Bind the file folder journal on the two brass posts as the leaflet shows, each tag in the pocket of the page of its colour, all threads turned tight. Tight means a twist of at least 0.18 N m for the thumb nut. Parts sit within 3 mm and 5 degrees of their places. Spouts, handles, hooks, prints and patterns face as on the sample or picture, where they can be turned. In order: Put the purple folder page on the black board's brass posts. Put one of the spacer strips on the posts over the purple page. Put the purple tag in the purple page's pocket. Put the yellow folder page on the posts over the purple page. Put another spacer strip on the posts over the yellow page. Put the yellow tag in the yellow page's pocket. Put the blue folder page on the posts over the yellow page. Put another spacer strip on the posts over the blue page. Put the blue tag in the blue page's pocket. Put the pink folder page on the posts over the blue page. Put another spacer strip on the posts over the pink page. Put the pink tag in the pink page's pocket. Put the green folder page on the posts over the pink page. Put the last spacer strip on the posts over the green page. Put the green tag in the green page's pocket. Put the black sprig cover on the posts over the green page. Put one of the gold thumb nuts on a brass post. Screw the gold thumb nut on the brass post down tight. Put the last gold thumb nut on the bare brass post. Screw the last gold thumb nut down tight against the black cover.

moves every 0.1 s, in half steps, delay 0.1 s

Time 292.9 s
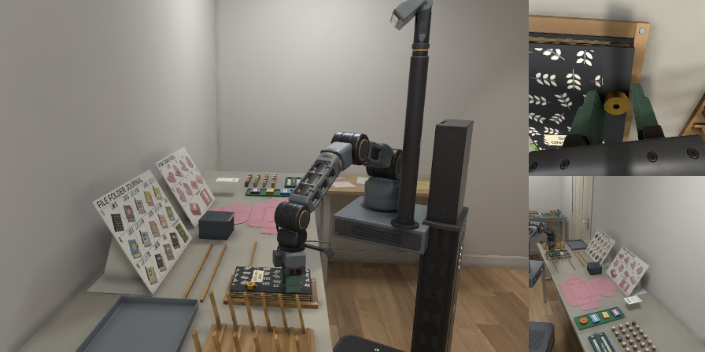C513 R519635502500600500529500404033e565550563

hold
R500500500500496500500
hold
hold
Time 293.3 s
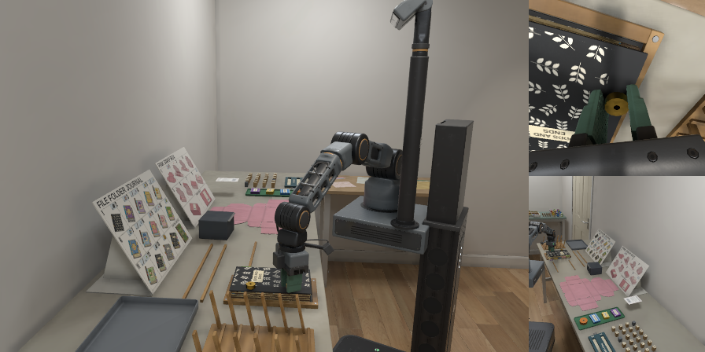C513 R519635502500600500538500407024e565550563

hold
R500500500500502500492
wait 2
R500500500500532500500
R500500500500566500500
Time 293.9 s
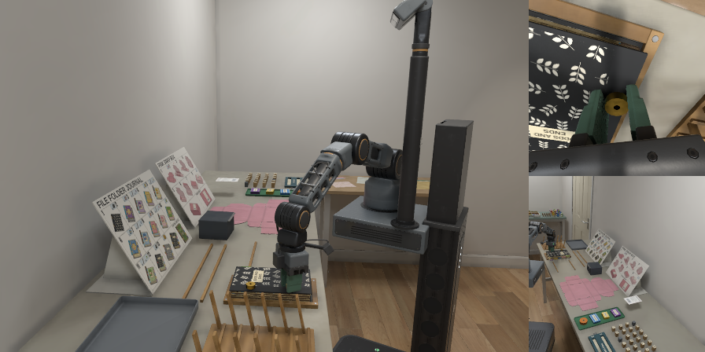C513 R519635502500600500535500406024e565550563

R500500500500590500500
R500500500500602500500
R500500500500608502500
R500500500500606502500
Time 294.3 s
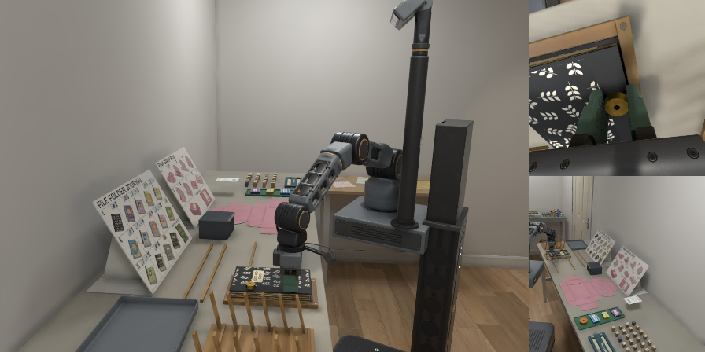C513 R519635502500600500468500405024e565550563

R500500500500582500500
R500500500500554500500
R500500500500540500500
R500500500500536500500
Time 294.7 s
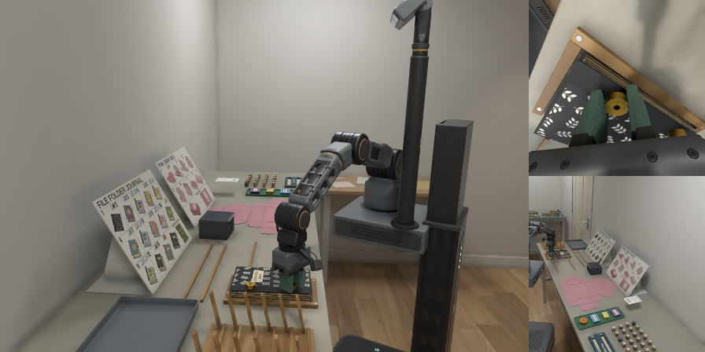C513 R519635502500600500424500435024e565550563

R500500500500538500500
R500500500500542500500
R500500500500566500500
R500500500500594500500
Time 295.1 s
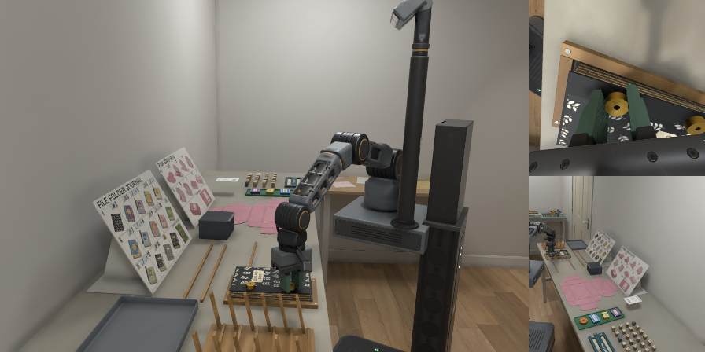C513 R519635502500600500407500462024e565550564

R500500500500608500500
R500500500500610502500
R500500500500612502500
R500500500500610500500
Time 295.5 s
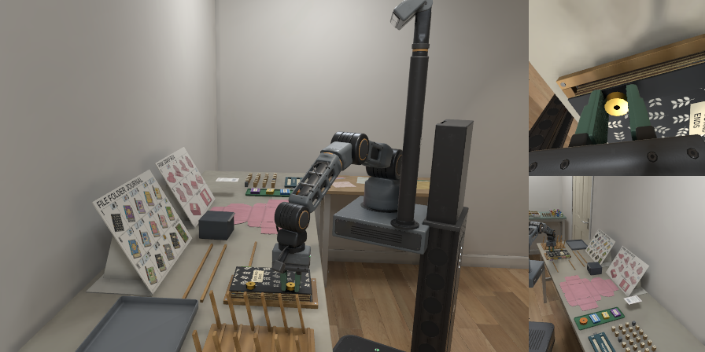C513 R519635502500600500408500539024e565550564

R500500500500610500500
R500500500500612500500
R500500500500612500500
R500500500500612500500
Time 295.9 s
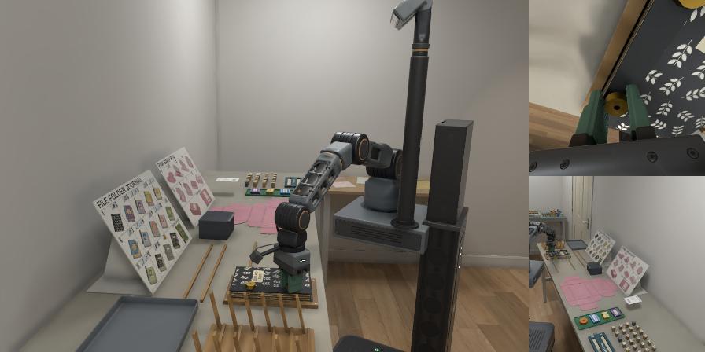C513 R519635502500600500466500594024e565550564

R500500500500610500500
R500500500502606500500
R500500500502582500500
R500500500500552502500
